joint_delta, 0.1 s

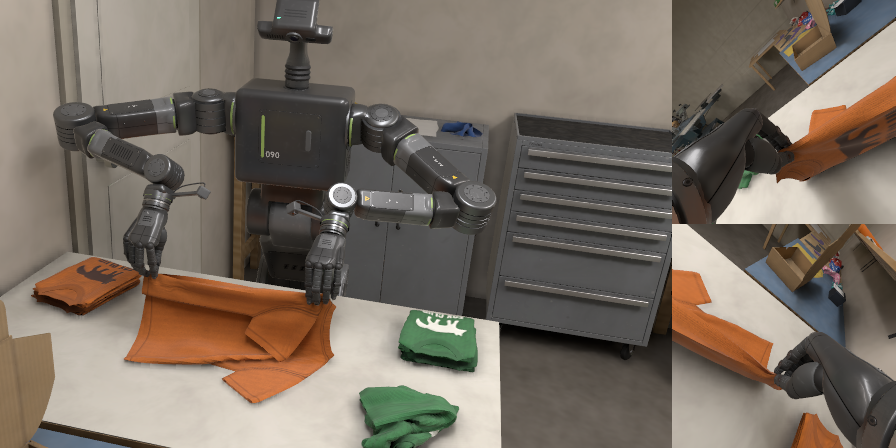R joints 81 64 -96 131 -139 73 -99, 407 -232 910, -3 0 -100, 100 -8 -3, 0, tips 15 40 124, 21 52 126, 3 50 126, -12 47 122, -28 49 110. L joints 61 49 -80 130 19 -80 78, 436 135 911, 21 -2 -98, -97 8 -21, 0, tips 15 -38 125, 21 -53 126, 5 -52 126, -12 -47 122, -28 -49 110. Torso joints 310. Base. Camera 1698 307 1590, -92 -10 -37, -13 99 7

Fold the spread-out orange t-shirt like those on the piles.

R465505482517467498524500t504532483i498479490m502491494r500500500l500500500 L453509478520437500525500t504464481i498522490m500511495r500500500l500500500
